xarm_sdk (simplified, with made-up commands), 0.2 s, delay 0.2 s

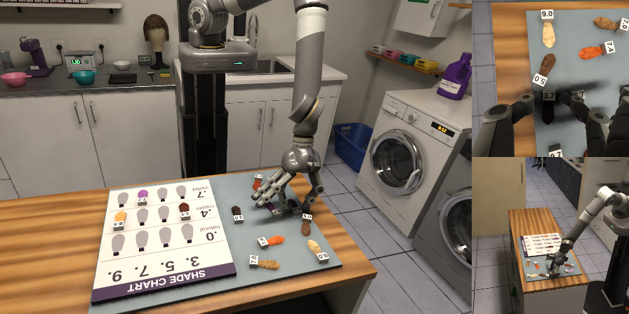R 639 162 49, 32 -9 -94, -13 -99 5, 33, tips 0 -29 176, 30 124 157, 0 27 178, -30 125 157. Base. Camera 1218 -208 617, -81 24 -53, 26 97 4
arm.set_servo_cartesian([639.0, 161.7, 49.3, 177.2, -19.2, -6.9])
arm.set_gripper_position(184)
arm.move_thumb(0.0, -29.5, 176.0)
arm.move_index(30.3, 124.2, 157.3)
arm.move_middle(0.0, 26.8, 178.3)
arm.move_ring(-30.3, 124.7, 157.1)
base.move(0.0, 0.0, 0.0)

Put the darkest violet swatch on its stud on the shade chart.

arm.set_servo_cartesian([640.0, 162.2, 36.9, 177.3, -19.4, -6.8])
arm.set_gripper_position(185)
arm.move_thumb(0.0, -29.9, 175.5)
arm.move_index(30.3, 123.5, 157.3)
arm.move_middle(0.0, 27.7, 178.3)
arm.move_ring(-30.3, 124.0, 157.2)
